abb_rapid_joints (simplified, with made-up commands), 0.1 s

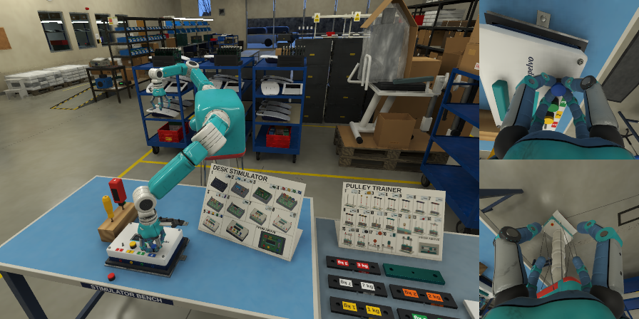R joints 110 93 -93 119 -66 90 45, 359 -360 322, -1 0 -100, -100 -1 1, 72, tips 0 -43 123, 43 0 123, 0 43 123, -43 0 123. L joints 42 103 -79 81 -66 56 110, 303 688 86, 2 0 -100, -62 78 -1, 16, tips 0 14 122, 15 0 121, 0 -15 122, -14 0 122. Torso joints 553. Base. Camera 82 1439 800, -12 -88 -45, -99 15 -2
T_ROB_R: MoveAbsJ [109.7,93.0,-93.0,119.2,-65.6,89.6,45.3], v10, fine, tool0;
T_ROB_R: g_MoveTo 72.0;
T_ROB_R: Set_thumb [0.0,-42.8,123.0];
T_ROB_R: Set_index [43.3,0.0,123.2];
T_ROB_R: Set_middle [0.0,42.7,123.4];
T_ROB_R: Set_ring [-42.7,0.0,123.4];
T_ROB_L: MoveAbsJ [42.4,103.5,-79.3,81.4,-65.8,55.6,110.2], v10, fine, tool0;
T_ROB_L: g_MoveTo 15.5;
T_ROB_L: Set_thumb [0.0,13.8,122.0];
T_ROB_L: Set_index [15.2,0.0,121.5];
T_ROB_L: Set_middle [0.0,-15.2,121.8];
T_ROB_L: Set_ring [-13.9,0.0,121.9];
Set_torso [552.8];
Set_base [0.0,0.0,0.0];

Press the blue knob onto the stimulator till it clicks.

T_ROB_R: MoveAbsJ [109.7,92.9,-93.0,119.1,-65.6,89.6,45.4], v10, fine, tool0;
T_ROB_R: g_MoveTo 71.9;
T_ROB_R: Set_thumb [0.0,-42.9,122.5];
T_ROB_R: Set_index [43.0,0.0,122.6];
T_ROB_R: Set_middle [0.0,43.3,123.4];
T_ROB_R: Set_ring [-43.0,0.0,123.3];
T_ROB_L: MoveAbsJ [42.0,102.9,-79.5,80.9,-65.7,55.0,110.0], v40, fine, tool0;
T_ROB_L: g_MoveTo 0.7;
T_ROB_L: Set_thumb [0.0,-10.1,105.6];
T_ROB_L: Set_index [-16.1,0.0,98.1];
T_ROB_L: Set_middle [0.0,18.3,96.3];
T_ROB_L: Set_ring [18.5,0.0,96.4];
